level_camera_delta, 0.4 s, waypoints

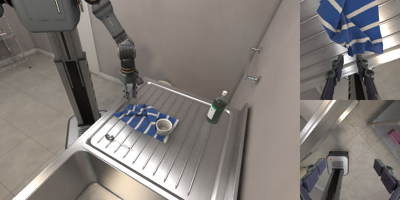R -540 400 278, 0 100 0, -96 0 -28, 106. L -70 531 618, 5 100 -6, -77 0 -64, 31. Camera 601, 3 67 75, 100 -5 0

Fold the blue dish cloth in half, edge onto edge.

R500500500500500500500 L510485482497539495500
